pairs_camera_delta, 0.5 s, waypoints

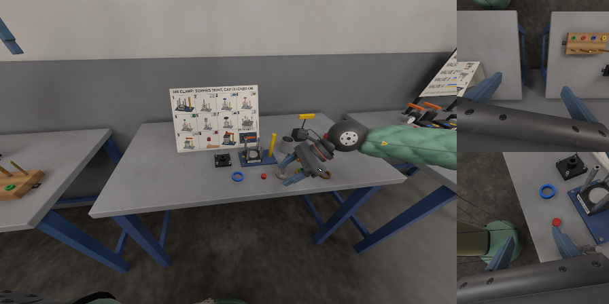R 194 76 531, -64 58 51, 3 -64 76, 69. L -600 -266 389, 0 76 65, -99 -7 8, 110. Base. Camera 498, 0 -76 -65

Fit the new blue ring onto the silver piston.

R: position x=-117 y=-38 z=+30 rotation rx=+0.2 ry=+3.4 rz=+2.8 | L: position x=-1 y=+1 z=+0 rotation rx=+0.1 ry=+0.0 rz=+0.0 | base forward=+0 left=+0 turn_left=+0.0
